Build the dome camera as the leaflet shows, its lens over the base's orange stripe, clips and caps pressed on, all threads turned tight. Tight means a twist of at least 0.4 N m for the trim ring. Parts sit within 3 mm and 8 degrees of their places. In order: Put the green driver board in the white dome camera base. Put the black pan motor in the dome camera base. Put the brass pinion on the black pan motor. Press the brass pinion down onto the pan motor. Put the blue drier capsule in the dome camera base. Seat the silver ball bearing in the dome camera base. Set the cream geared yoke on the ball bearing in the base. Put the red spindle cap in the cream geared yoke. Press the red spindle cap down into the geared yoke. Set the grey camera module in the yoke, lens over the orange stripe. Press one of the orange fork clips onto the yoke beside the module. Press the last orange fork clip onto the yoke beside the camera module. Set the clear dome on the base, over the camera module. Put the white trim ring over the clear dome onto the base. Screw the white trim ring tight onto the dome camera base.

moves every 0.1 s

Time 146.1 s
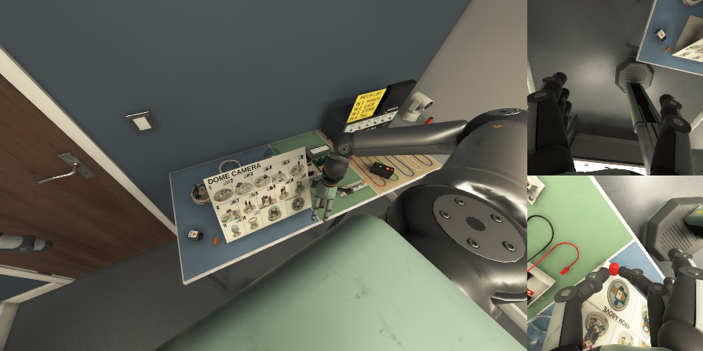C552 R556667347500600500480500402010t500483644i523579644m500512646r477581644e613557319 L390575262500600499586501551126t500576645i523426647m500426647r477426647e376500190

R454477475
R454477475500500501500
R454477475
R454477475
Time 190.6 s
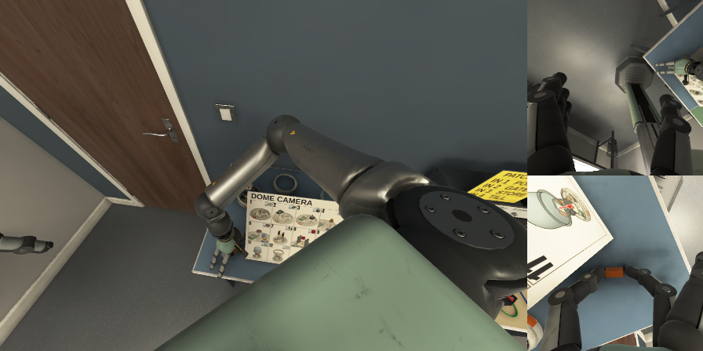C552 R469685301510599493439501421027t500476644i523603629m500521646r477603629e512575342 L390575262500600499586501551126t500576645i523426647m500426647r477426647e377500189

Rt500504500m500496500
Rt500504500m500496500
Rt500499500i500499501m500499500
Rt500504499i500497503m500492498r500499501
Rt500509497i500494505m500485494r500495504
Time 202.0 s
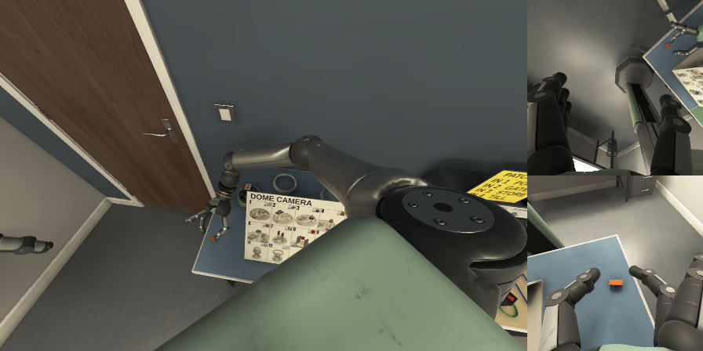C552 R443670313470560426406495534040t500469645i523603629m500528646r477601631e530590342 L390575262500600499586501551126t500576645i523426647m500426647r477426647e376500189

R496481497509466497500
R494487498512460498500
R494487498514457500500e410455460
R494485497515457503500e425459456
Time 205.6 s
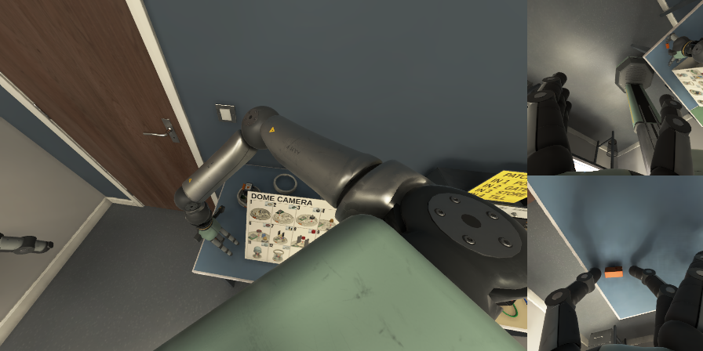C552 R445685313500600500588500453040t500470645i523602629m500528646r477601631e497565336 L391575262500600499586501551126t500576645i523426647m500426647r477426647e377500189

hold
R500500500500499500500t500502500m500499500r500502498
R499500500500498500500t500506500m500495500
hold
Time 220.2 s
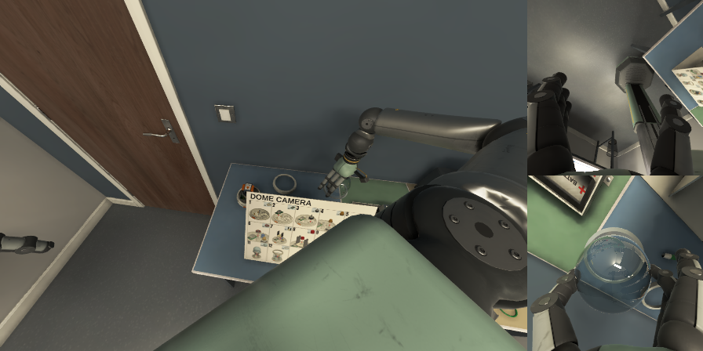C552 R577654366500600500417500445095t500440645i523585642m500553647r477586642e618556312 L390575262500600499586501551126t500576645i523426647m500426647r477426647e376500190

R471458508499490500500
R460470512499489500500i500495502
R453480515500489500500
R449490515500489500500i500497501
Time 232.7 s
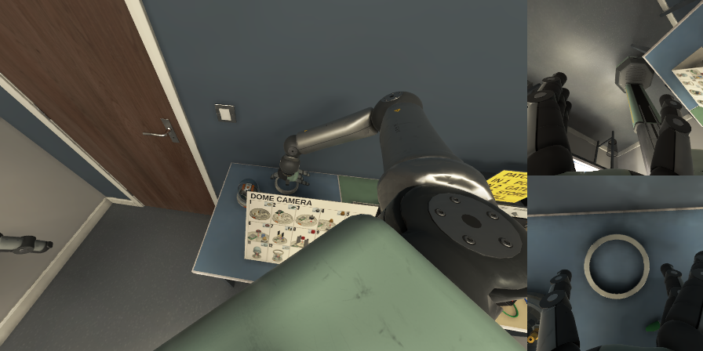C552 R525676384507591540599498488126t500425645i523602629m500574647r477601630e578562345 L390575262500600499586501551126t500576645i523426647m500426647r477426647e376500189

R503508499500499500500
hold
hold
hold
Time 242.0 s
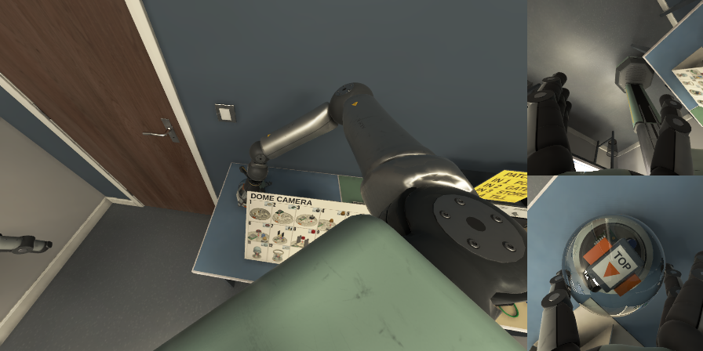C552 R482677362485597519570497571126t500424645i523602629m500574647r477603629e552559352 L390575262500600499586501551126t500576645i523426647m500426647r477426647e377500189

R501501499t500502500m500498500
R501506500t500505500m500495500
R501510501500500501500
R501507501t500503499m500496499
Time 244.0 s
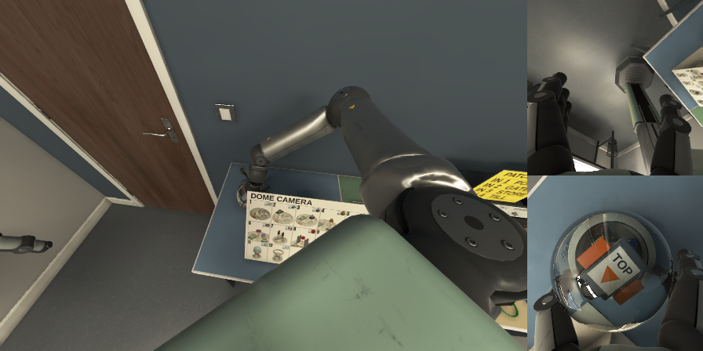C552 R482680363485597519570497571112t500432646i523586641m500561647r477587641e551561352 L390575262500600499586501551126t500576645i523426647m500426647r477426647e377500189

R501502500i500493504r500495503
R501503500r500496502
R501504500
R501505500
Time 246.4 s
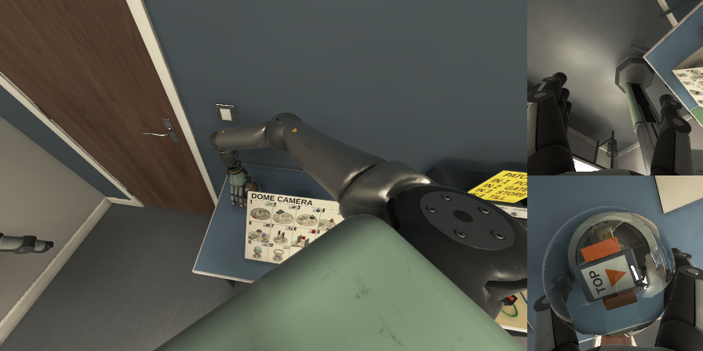C552 R475681368519597486450497413112t500433646i523578645m500563646r477579645e513574343 L391575262500600499586501551126t500576645i523426647m500426647r477426647e377500190

R511504506501544499500e509507501
R512505504501544499500
R513505503501545499500
R514505501501545499500
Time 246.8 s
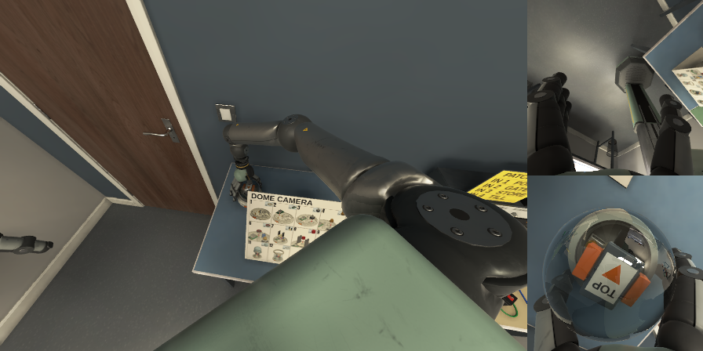C552 R476681370508597477411497455112t500433646i523578645m500563646r477579645e522576345 L391575262500600499586501551126t500576645i523426647m500426647r477426647e377500189

R514506499501544499500
R514506497500545499500
R514506496500545499500t500522503m500458499
R513506494500545499500m500459500e542512499
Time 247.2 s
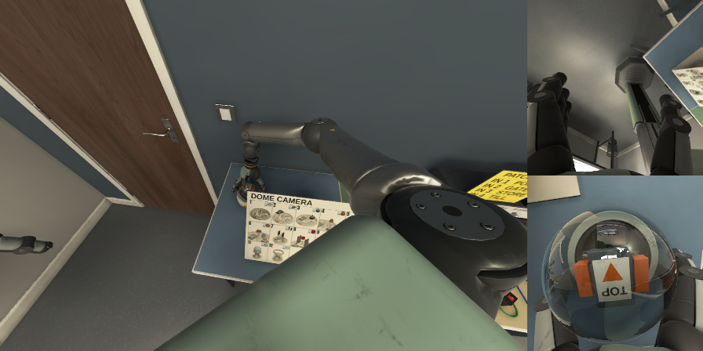C552 R480681371490597478404497527112t500433646i523578645m500563646r477579645e541580347 L390575262500600499586501551126t500576645i523426647m500426647r477426647e377500189

R512506492499544499500e540511496
R511507491499544499500e537516492
R510507490499544499500e535518489
R509507489499544499500m500458499
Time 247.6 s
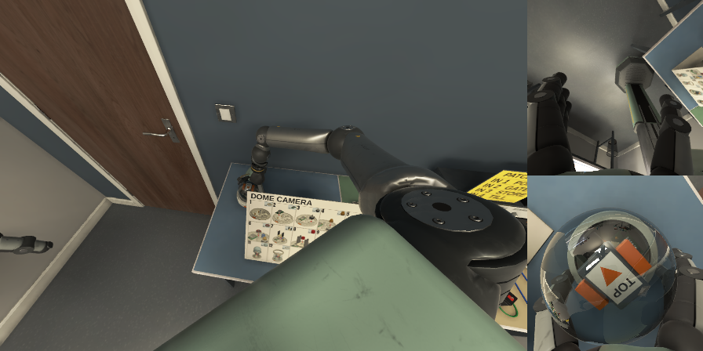C552 R482681369479597488441497581112t500433645i523578645m500562646r477579645e558585345 L390575262500600499586501551126t500576645i523426647m500426647r477426647e377500189

R507507490499534499500
R505507493499517499500
R503507495499505499500m500459500
hold
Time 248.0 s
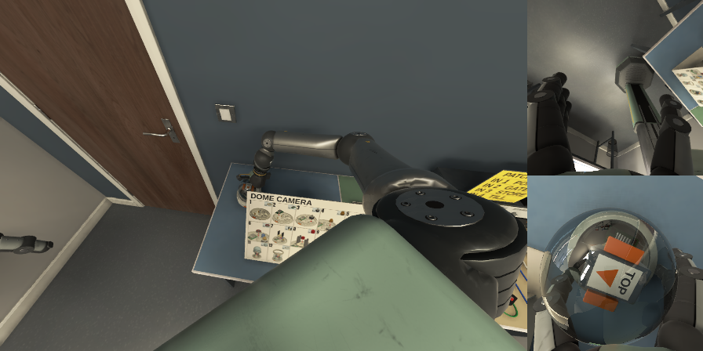C552 R483681368476597495469497595112t500432645i523578644m500562646r477579645e564588343 L390575262500600499586501551126t500576645i523426647m500426647r477426647e376500190

hold
R503502496t500511502m500479502
R503498496t500499500i500501500m500500501
R503497496i500501500m500501500
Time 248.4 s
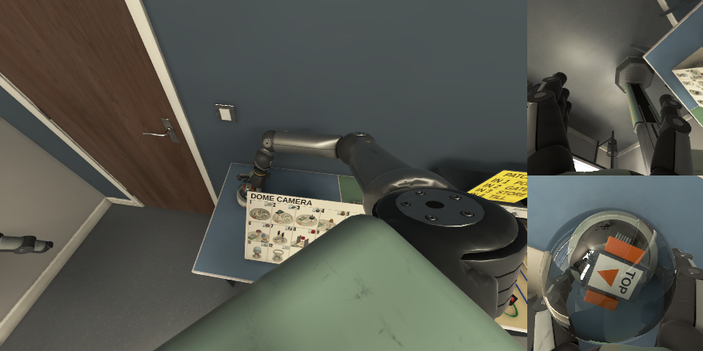C552 R483681368476597495469498595113t500432645i523579644m500564646r477579645e564588342 L390575262500600499586501551126t500576645i523426647m500426647r477426647e377500189

R503496497i500499500
R502496497t500499500i500499500m500499500
R501496498500496500500t500498500m500499500
R500494501499479500500t500495500i500502499m500503501r500502499
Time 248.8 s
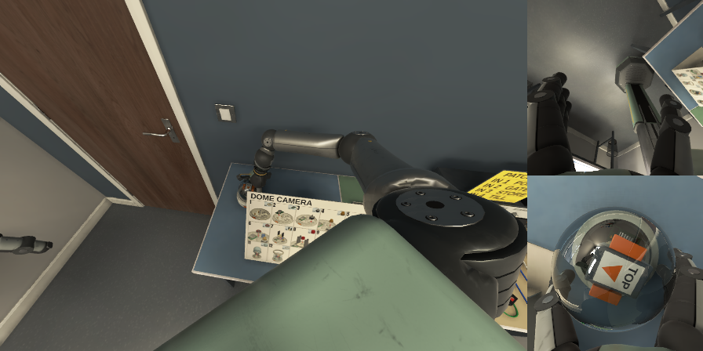C552 R484680367477597494467498594118t500431645i523578644m500566646r477579645e565587343 L390575262500600499586501551126t500576645i523426647m500426647r477426647e376500189

R498493503499460500500t500494500i500513493m500509501r500512493
R495495504499451500500i500517491m500509501r500517490
R494498504499449499500m500505500r500517489e453482511
R492498503500449499500i500512492r500512492e448473511
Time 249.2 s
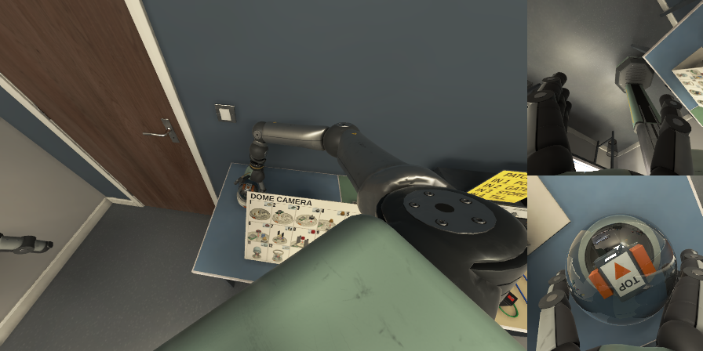C552 R482678368486597480415499553126t500424645i523594637m500576646r477594636e550581347 L390575262500600499586501551126t500576645i523426647m500426647r477426647e376500189

R492497503500450500500i500508493m500498500r500506495e447474506
R493498502500451500500m500499500e448483500
R493498500500450500500i500504497r500504496
R493499498500450500500
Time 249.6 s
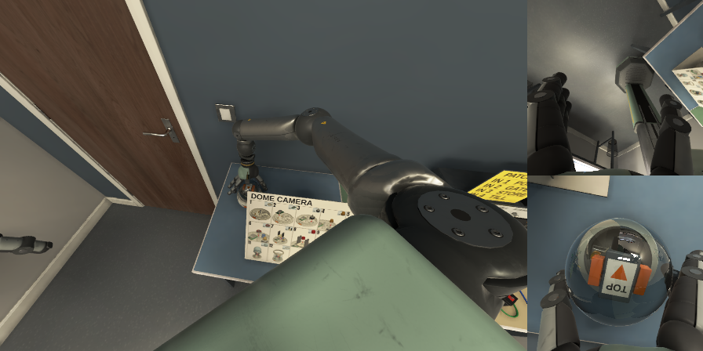C552 R479678369504597476402499480126t500424645i523598633m500574646r477600631e529573348 L390575262500600499586501551126t500576645i523426647m500426647r477426647e377500189

R493499496500450500500
R493499494500450500500
R494499493500449500500
R496499492500450500500
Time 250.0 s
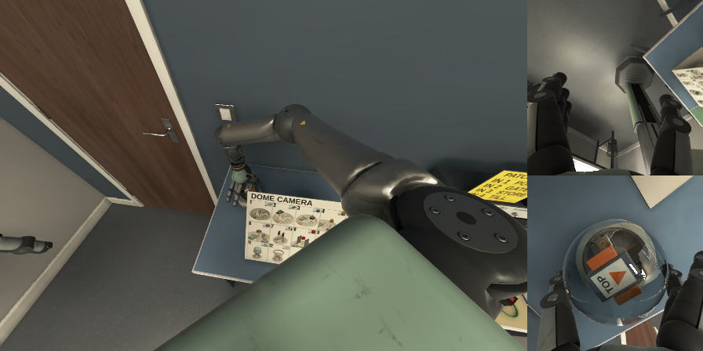C552 R476678367519597485444498417126t500425645i523602629m500574646r477602629e517569345 L390575262500600499586501551126t500576645i523426647m500426647r477426647e377500189

R498499491500450499500
R500499492500450500500
R501499491500451500500
R503499491500450500500
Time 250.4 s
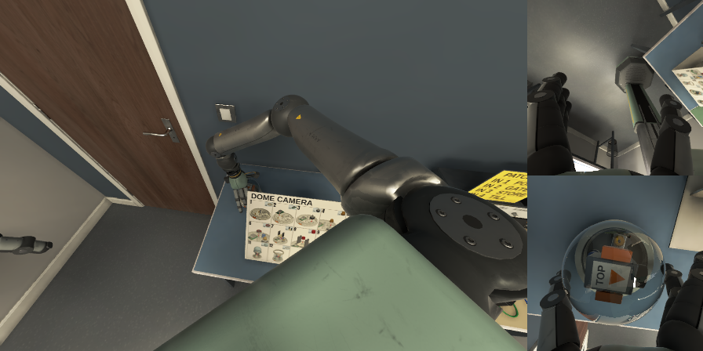C552 R476678364524597503516499401126t500425645i523602629m500574646r477602629e515563346 L390575262500600499586501551126t500576645i523426647m500426647r477426647e377500189

R504500491500450500500e511494505
R506500492499451500500e521503507
R508500493499450499500e529506508
R508499495500450500500e527500507
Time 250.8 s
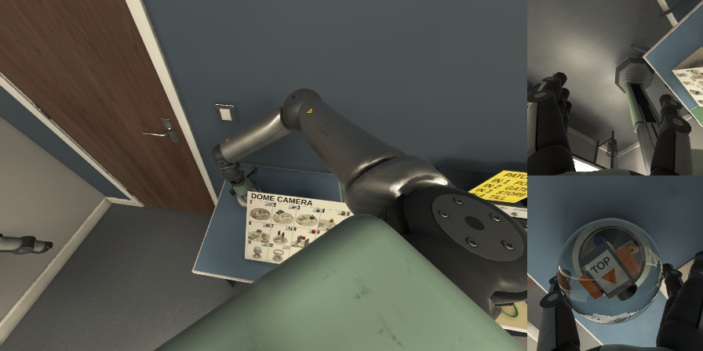C552 R478678361516597518580498440126t500425645i523602629m500574646r477602629e524561349 L390575262500600499586501551126t500576645i523426647m500426647r477426647e377500189

R508500496500451500500e530495507
R509500498499450500500e534498506
R510500499499450500500e541501505
R510499501500450500500e537497503
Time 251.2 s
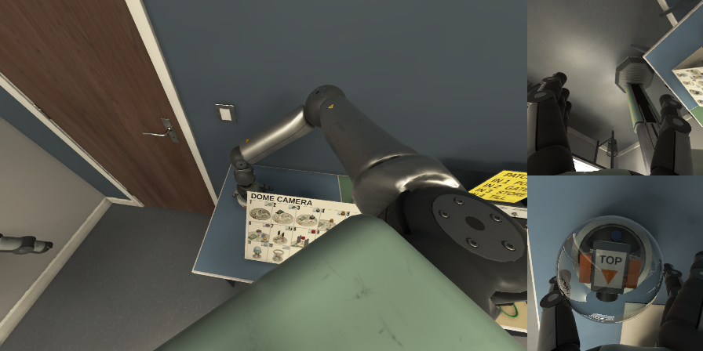C552 R480678361501597524600499502126t500425645i523602629m500574646r477602629e539560351 L390575262500600499586501551126t500576645i523426647m500426647r477426647e377500189

R509500502500453500500e530491502
R506499501500470500500
hold
hold
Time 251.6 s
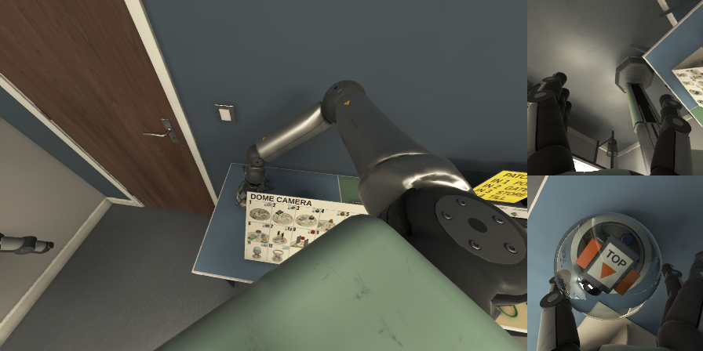C552 R482678361488597521584499554126t500425645i523602629m500574646r477602629e547558352 L390575262500600499586501551126t500576645i523426647m500426647r477426647e376500189

hold
R499505500500500500500t500501500m500498500e497509499
R498510500500500499500t500505500m500495500e498516499
R499508500m500495500e499513499
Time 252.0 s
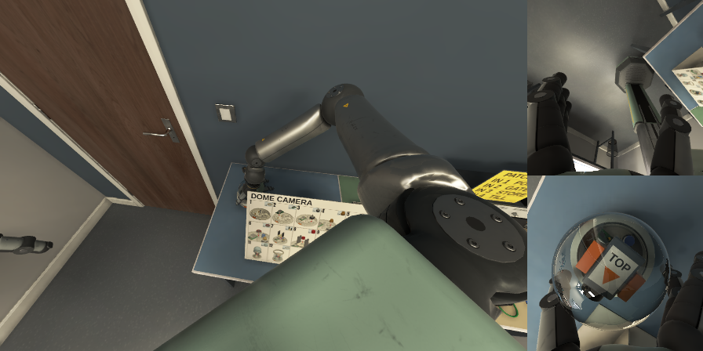C552 R482680361489597521584498554126t500426645i523602629m500571647r477602629e547561352 L390575262500600499586501551126t500576645i523426647m500426647r477426647e377500189

Rm500495500
Rt500503499m500495500
Rt500503500m500495500
Rt500504500m500495500
Rt500503501m500494501
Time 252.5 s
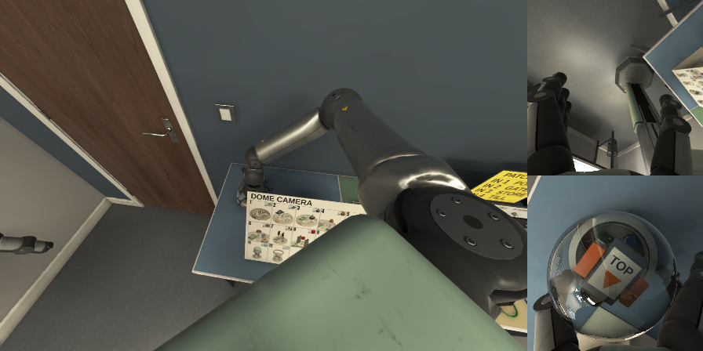C552 R482681361489597521584498554116t500431645i523602629m500565646r477602629e547562351 L390575262500600499586501551126t500576645i523426647m500426647r477426647e377500189

Rt500512503i500496504m500480503r500497503
Rt500521504i500494505m500466502r500495504
R500500499t500524504i500494505m500462501r500494505
R500502499t500526503i500494505m500461500r500494505
R500504499i500494505r500494505
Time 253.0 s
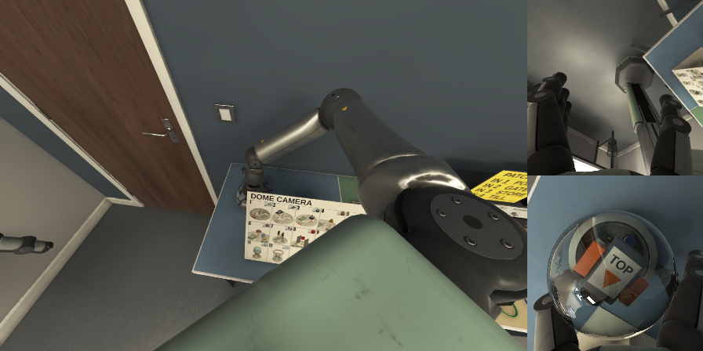C552 R481681361489597521584498554112t500433646i523597634m500563647r477597634e546562352 L390575262500600499586501551126t500576645i523426647m500426647r477426647e376500189

R500505500i500493505r500493505
R500506500500502500500r500493504
R499505499500512500500i500496503r500493504
R497505498500523500500i500495503r500493504
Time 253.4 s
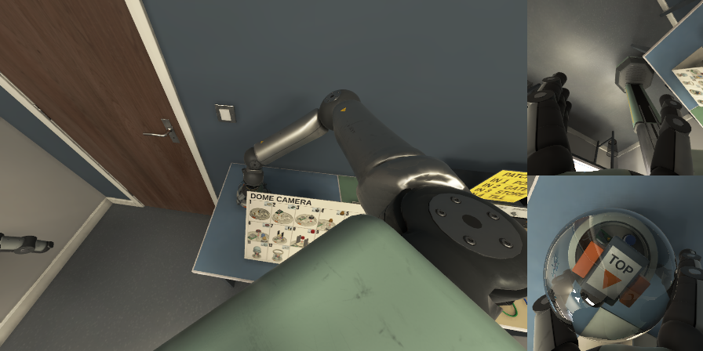C552 R481682362490597522588498547112t500433645i523590639m500563647r477589639e545563352 L390575262500600499586501551126t500576645i523426647m500426647r477426647e376500190

R495505498500534500500r500493504
R494505499500542500500i500498501r500493504
R493505500500545500500i500497502r500493503
R494505501501546500500
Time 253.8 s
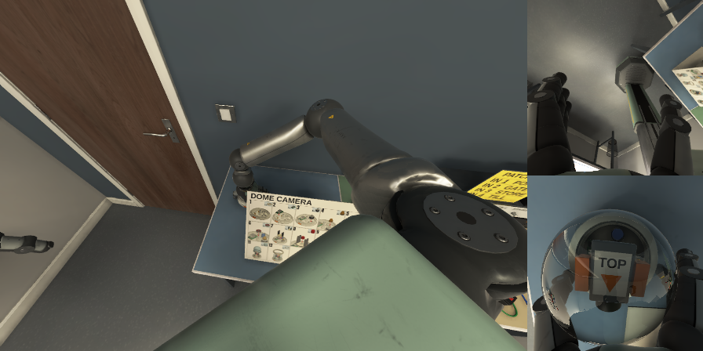C552 R478682361503597523600499492112t500433645i523588641m500563647r477581643e536569351 L390575262500600499586501551126t500576645i523426647m500426647r477426647e376500190

R495505503501546500500
R495505504500546500500
R497505505500546500500i500499500r500499501e472510492
R498505506501546500500e472504492
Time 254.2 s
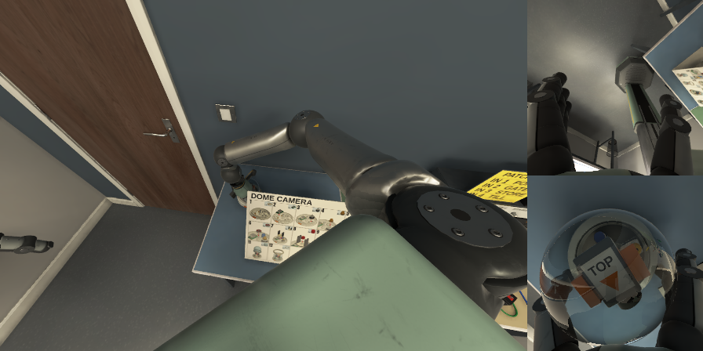C552 R476682362517597516572498431112t500432645i523587641m500562647r477578645e526574348 L390575262500600499586501551126t500576645i523426647m500426647r477426647e377500190

R499505507501546500500e475504492
R501505507501546500500i500496502e479503492
R503505507501545500500i500495503e481500493
R504505508501546500500e481497494
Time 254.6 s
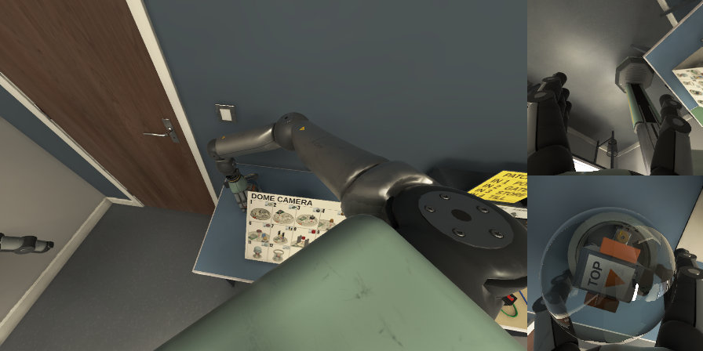C552 R475682365524597501513498401112t500432645i523584643m500562647r477577645e517574344 L390575262500600499586501551126t500576645i523426647m500426647r477426647e377500190

R506505507501546500500e488501495
R507505507501546500500e495506496
R509505506501546500500e502508499
R510506505501546500500e509510501
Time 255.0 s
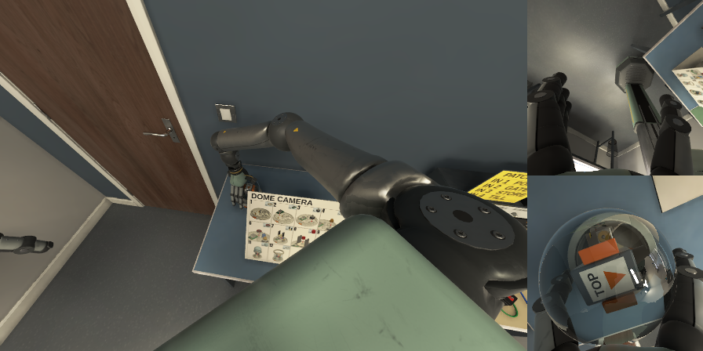C552 R475682368519597486448498415112t500432645i523582643m500562647r477577645e514573344 L391575262500600499586501551126t500576645i523426647m500426647r477426647e377500189

R512506503501546500500
R512506501501544499500
R511506500500533499500
R510506498500523499500
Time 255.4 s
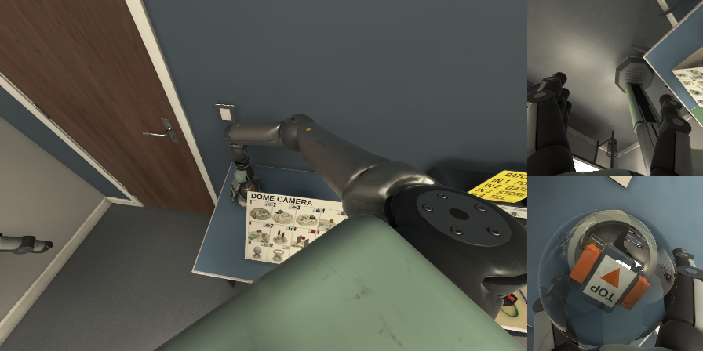C552 R476682370507597478409497459112t500432645i523583643m500562647r477577645e522576345 L390575262500600499586501551126t500576645i523426647m500426647r477426647e377500189

R509506497500518499500
R509506497499516499500
R508506496499512499500e503503501
R507506496500508499500e502500501
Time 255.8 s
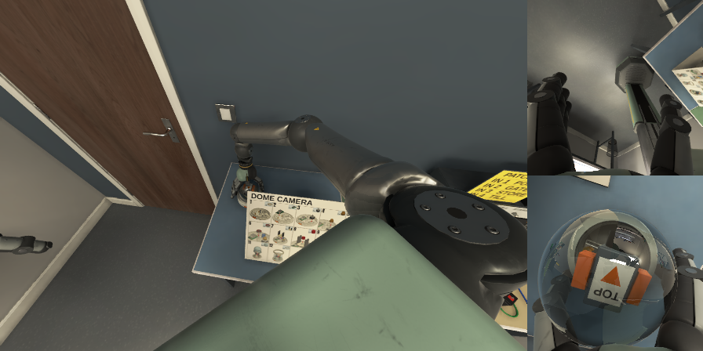C552 R477682370502597477402497480112t500432645i523583643m500562647r477577645e528577347 L390575262500600499586501551126t500576645i523426647m500426647r477426647e377500189

R507506496500506499500e501502500
R507506496499506499500e500504499
R507506496499506499500
R507506495499506499500
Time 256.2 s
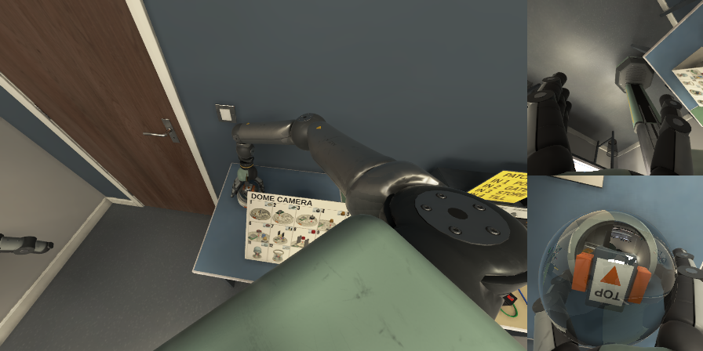C552 R478682370500597477401497488112t500432645i523583643m500562647r477577645e529576347 L390575262500600499586501551126t500576645i523426647m500426647r477426647e377500189

R507507495499506499500
R507507495499506499500
R507506495499506499500
R507507495499506499500
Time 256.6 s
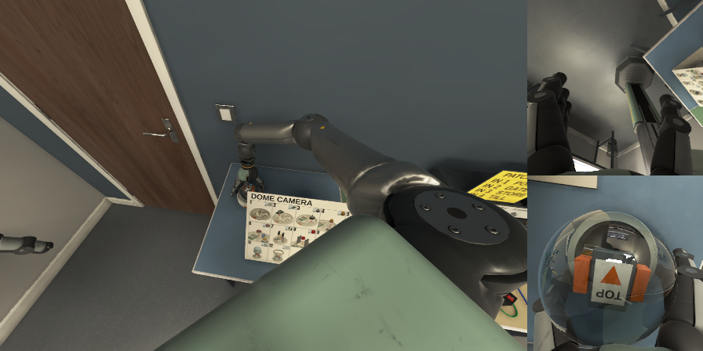C552 R478682370498597477400497496112t500432645i523583643m500562647r477577645e532577347 L390575262500600499586501551126t500576645i523426647m500426647r477426647e377500189

R507507495499506499500
R506506495499506499500
R506507495499506499500
R506507495499506499500
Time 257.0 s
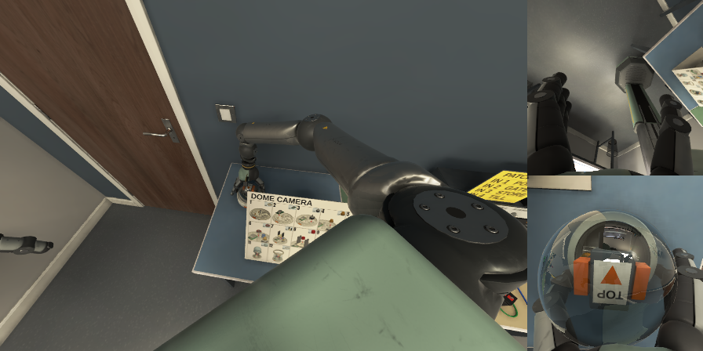C552 R478682370496597477400497504112t500432645i523583643m500562647r477577645e534578348 L390575262500600499586501551126t500576645i523426647m500426647r477426647e377500189

R506507495499506499500
R506507495499506499500
R506507495499506499500
R506507495499506499500
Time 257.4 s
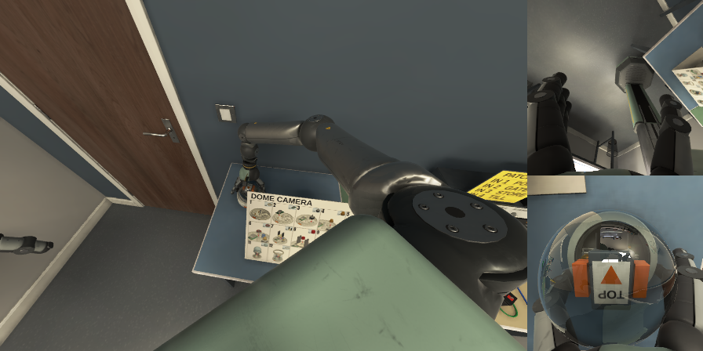C552 R479682370495597477401497511112t500432645i523583643m500562647r477577645e536578348 L390575262500600499586501551126t500576645i523426647m500426647r477426647e377500189

R506507494499506499500
R506507494499506499500
R506507494499507499500
R506507494499507499500
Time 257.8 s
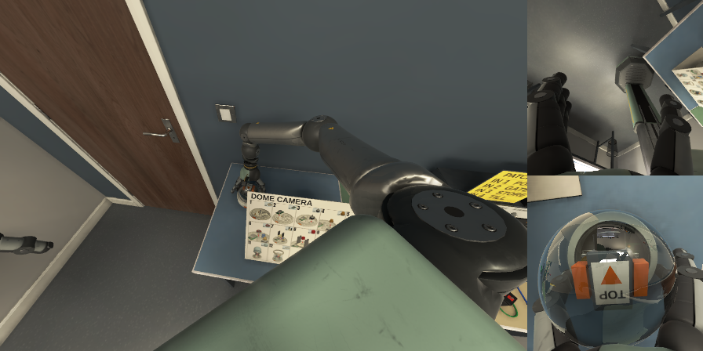C552 R479682370493597478402497517112t500432645i523583643m500562647r477577645e538579348 L390575262500600499586501551126t500576645i523426647m500426647r477426647e377500189

R501499499500498500500
hold
hold
hold
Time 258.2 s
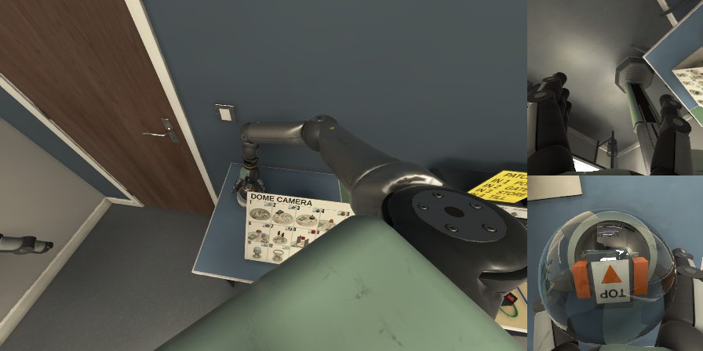C552 R479682370493597478401497517112t500432645i523582644m500562647r477577645e538578348 L390575262500600499586501551126t500576645i523426647m500426647r477426647e377500189

hold
R503503499500506500500
R503506499500511500500
R503506499500508500500
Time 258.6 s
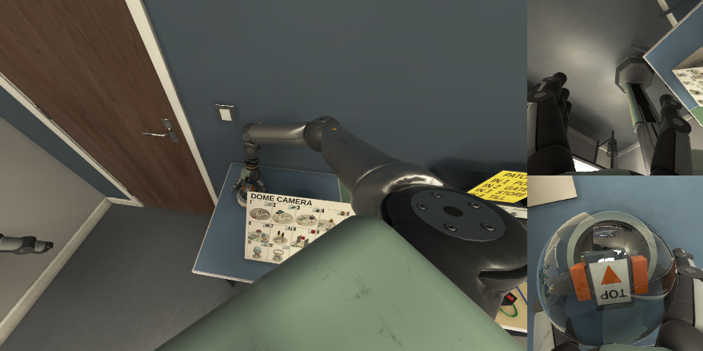C552 R479682371491597479403497525112t500432645i523582644m500562647r477577645e539579348 L390575262500600499586501551126t500576645i523426647m500426647r477426647e377500189

hold
R502506499
hold
R502506499500503499500
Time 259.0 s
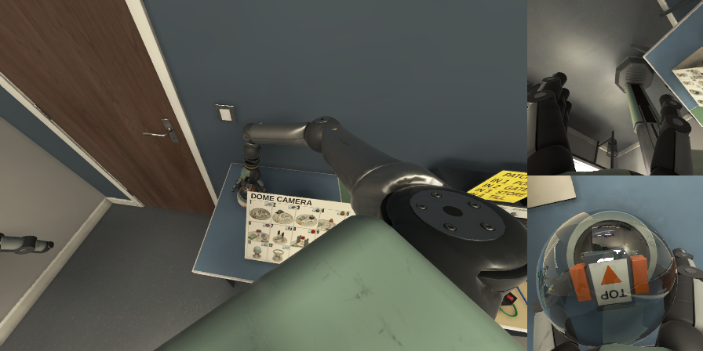C552 R479682371491597479403497525112t500432645i523582644m500561647r477577645e540579348 L390575262500600499586501551126t500576645i523426647m500426647r477426647e377500190

R503506499500508500500
R504507499499512500500
R504507499499510499500
hold
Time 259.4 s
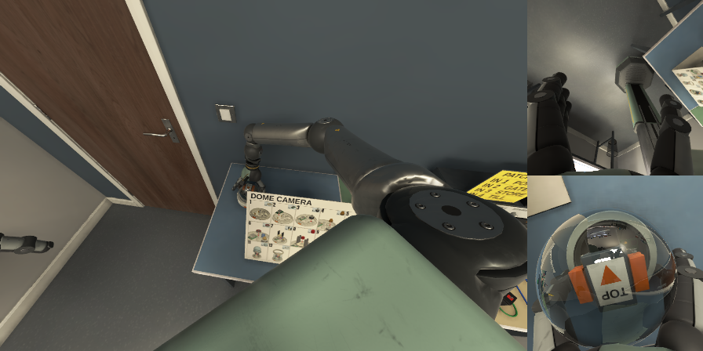C552 R479682371489597479406497535112t500432645i523582644m500561647r477577645e542580348 L390575262500600499586501551126t500576645i523426647m500426647r477426647e376500190

R503506499500503500500
hold
hold
R502506499500500499500t500520503i500499500m500472501
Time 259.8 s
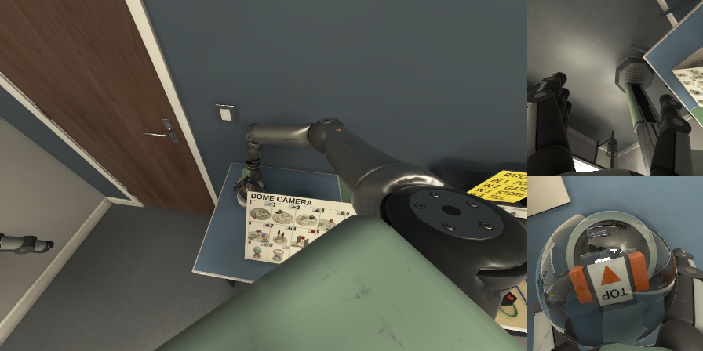C552 R480682371489597479406497535112t500432645i523582644m500561647r477577645e542580348 L390575262500600499586501551126t500576645i523426647m500426647r477426647e377500190

R502505499500498499500t500506502m500490502
R502501499500499500500t500499500i500501500m500500501
R502498499i500500501m500501500
R502497499t500499500i500500501
